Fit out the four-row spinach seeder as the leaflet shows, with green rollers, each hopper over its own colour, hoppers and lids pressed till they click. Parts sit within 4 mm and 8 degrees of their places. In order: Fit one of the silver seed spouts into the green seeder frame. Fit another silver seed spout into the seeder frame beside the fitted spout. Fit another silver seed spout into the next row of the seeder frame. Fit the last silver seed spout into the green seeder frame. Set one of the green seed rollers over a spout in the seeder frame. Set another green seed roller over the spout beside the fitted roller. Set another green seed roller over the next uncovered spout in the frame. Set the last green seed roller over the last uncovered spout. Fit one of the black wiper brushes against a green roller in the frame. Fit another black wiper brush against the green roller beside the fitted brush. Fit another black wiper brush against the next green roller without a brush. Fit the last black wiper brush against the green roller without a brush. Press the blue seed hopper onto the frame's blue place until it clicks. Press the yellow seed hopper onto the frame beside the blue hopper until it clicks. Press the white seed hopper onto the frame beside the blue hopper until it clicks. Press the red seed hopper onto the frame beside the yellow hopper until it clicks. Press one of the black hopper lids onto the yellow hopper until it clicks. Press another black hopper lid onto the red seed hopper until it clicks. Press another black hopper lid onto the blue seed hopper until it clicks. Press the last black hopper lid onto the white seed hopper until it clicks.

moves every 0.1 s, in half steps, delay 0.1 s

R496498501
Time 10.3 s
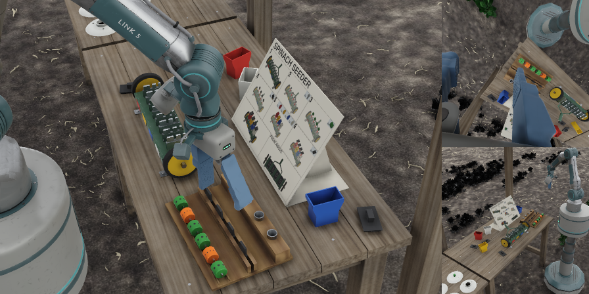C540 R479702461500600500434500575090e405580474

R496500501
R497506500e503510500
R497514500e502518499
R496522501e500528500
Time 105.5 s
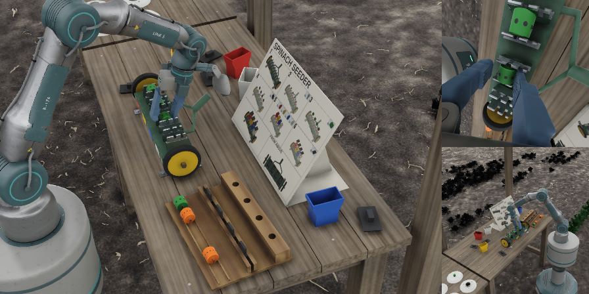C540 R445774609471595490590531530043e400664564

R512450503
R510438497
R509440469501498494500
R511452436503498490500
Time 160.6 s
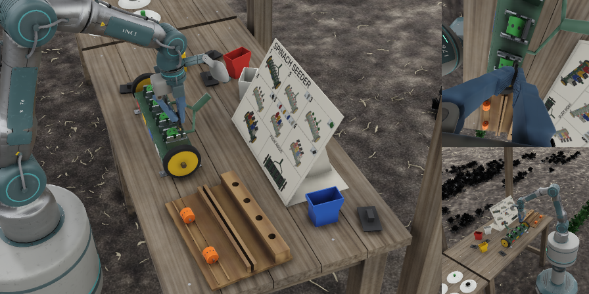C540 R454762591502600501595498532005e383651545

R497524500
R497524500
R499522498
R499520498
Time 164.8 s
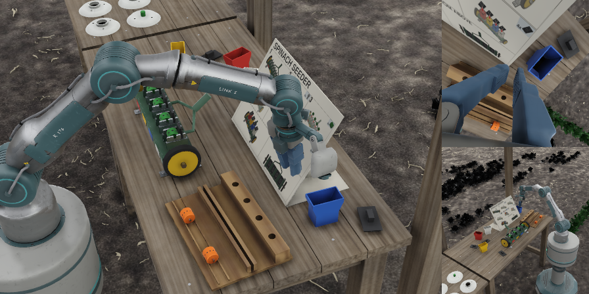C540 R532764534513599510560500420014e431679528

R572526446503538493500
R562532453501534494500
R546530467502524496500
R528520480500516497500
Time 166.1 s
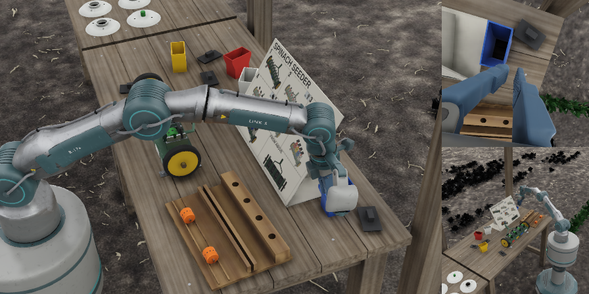C540 R552773519520598506529500404014e444698522

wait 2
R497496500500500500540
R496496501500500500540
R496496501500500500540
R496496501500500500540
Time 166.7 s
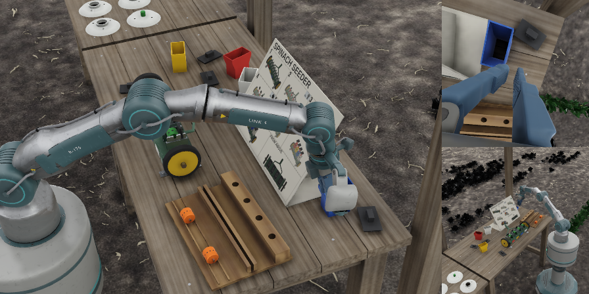C540 R551773519520598506529500404018e444698522

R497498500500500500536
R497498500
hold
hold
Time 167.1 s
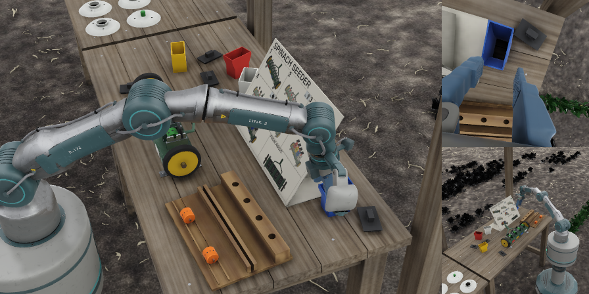C540 R552773519520598506529500404064e444698522

hold
hold
R508498511500500497497
R519500523501500494500
R528502532501500492500
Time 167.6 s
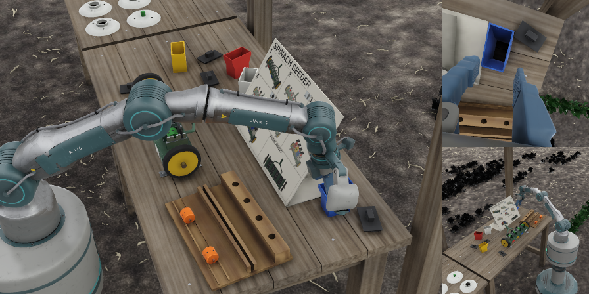C540 R553773521521598507529500404064e445699522

R532500534501502492500
R528500529503502493500
R520500520501500494500
R507498510
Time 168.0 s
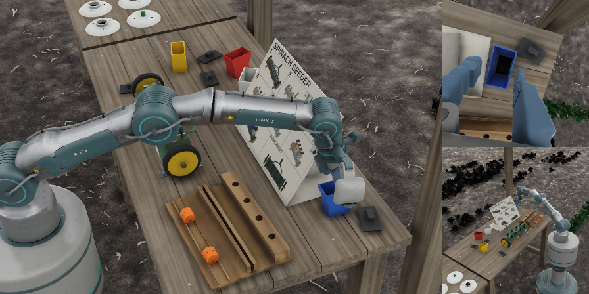C540 R560774527525596507528500404061e448705525

hold
hold
hold
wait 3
R498502501
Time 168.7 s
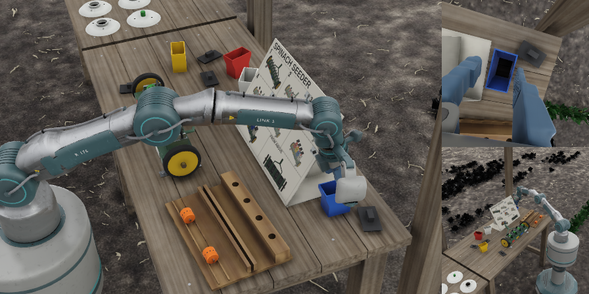C540 R561774528526596507528500404061e448706525

R498510501
R496526501
R496538501
R496542501
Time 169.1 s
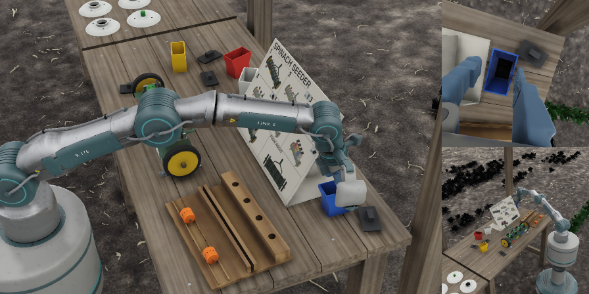C540 R561779528526596507528500404061e449707526

R496540501
R495530503
R493518505
R495506503
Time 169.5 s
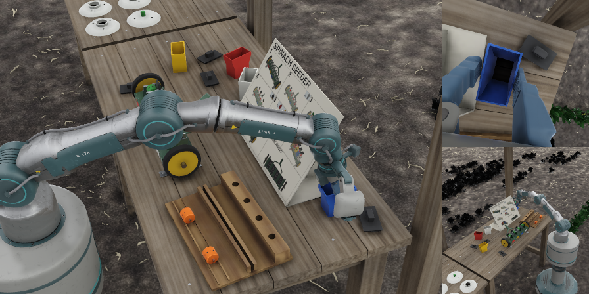C540 R561787529526596507528500404061e450709526

hold
hold
R496496501500500500460
R496496501500500500460
R496496501502500499460
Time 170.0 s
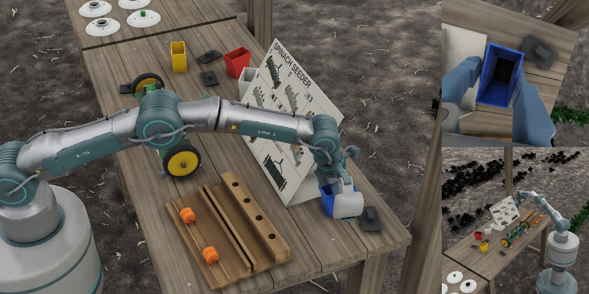C540 R561788529526596507528500404061e450709526

R497496500502500499460
R497496500500500500490
R497498500500500500490
R496496501500500500490
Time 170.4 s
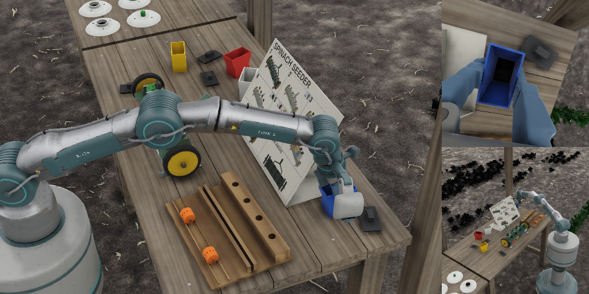C540 R561787529526596508528500404049e450709526

hold
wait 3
R497486500
R496470501
R496446501
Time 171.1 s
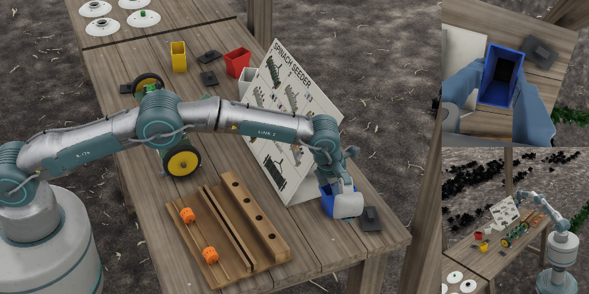C540 R561787529526596508528500404049e449709526

R493430497
R478424479
R459426460
R445418458
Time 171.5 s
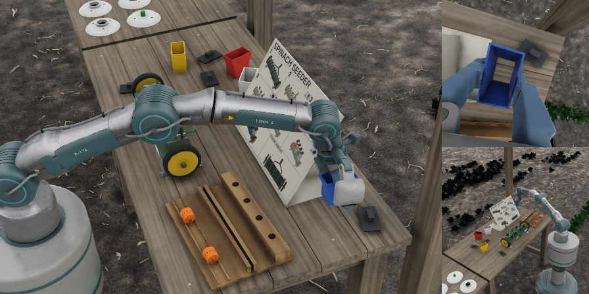C540 R559775527526596508528500404049e447703525

R437414471
R434416501
R430424523
R426450534
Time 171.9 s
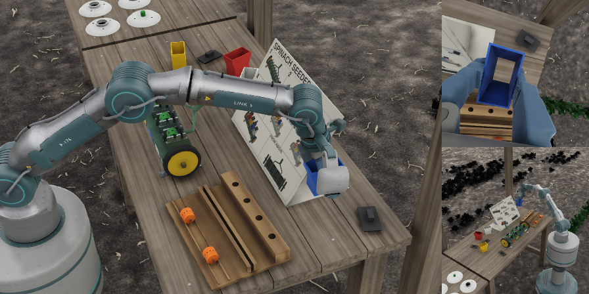C540 R547758522527596508528500404049e435684523

R423480530
R438504517
R460514506
R481512501
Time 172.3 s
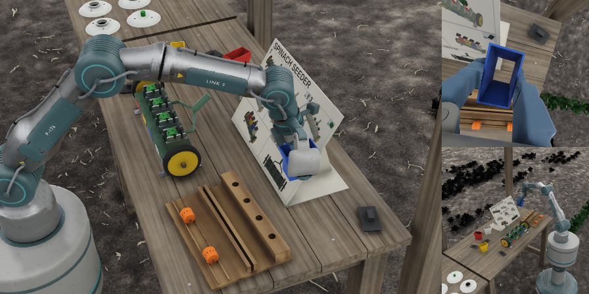C540 R533752528527596508528500404049e422671525

R493502500
hold
hold
hold
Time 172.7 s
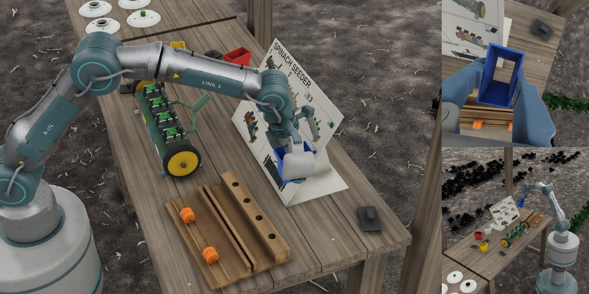C540 R531754528526596508528500404049e421670525

hold
B501502500
B504509500
B508520500
B512531500
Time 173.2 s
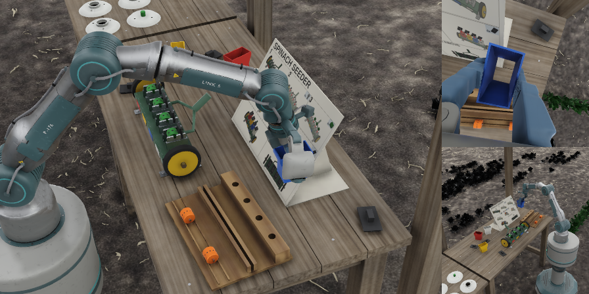C540 R530754529526596508528500404049e420670527

B516540499
B520547499
B522554499
B524559499
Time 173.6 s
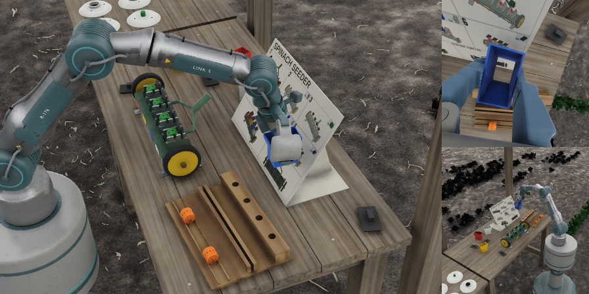C540 R524754545526596508528500404049e415670543

B525562499
B526562500
B525562500
B524559499
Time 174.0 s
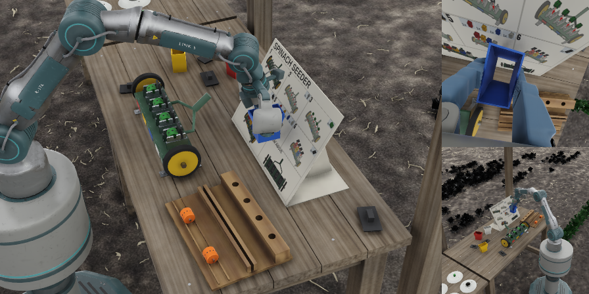C540 R515754571526596508528500404049e406670569

B522554499
B520547499
B517540500
B513531500
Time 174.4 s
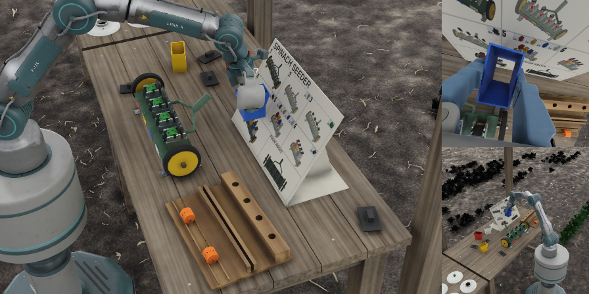C540 R507754595527596508527500404049e398670593

B508521500
B504510500
hold
hold
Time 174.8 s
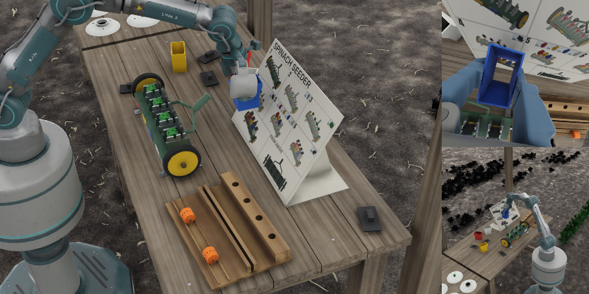C540 R504754605527596507527500404049e394670603

hold
hold
R478494501
R459492498
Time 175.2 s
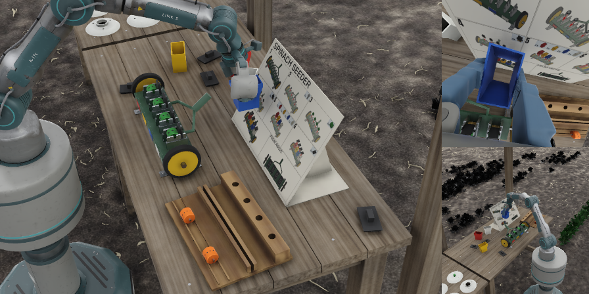C540 R504754605526596508527500404049e394670603

R433488496500498500500
R414486497
R403486498500498500500
R397486497500498500500
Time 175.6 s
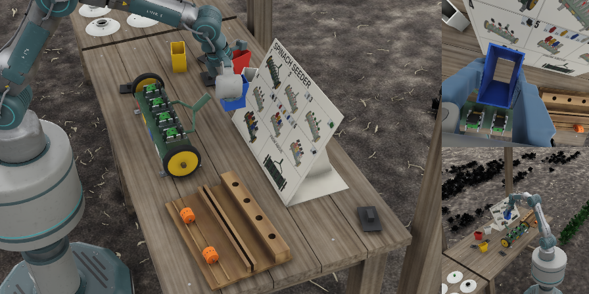C540 R492753604527596508528500404049e383662603

R397486497
R397486497500496503500
R397486497
R397488497
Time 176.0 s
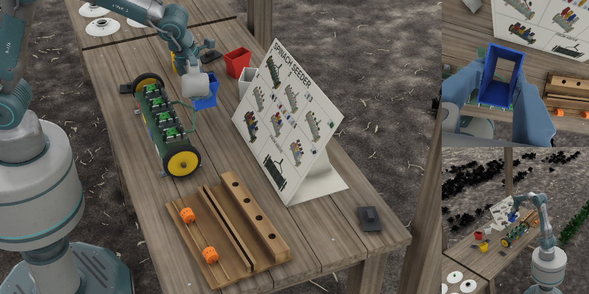C540 R470750604527596508530500405049e365653603

R404494497501498502500
R417504498
R442512498500498503500
R464512498
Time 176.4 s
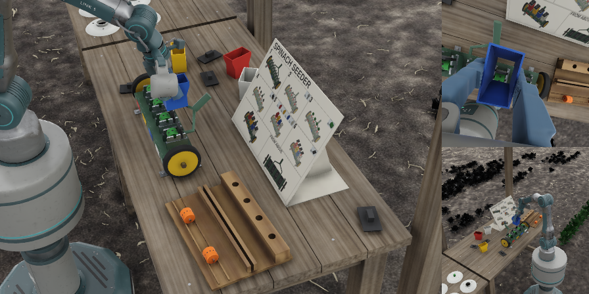C540 R450750603527596509531500405049e348648603

R483508500
R493500500
hold
hold
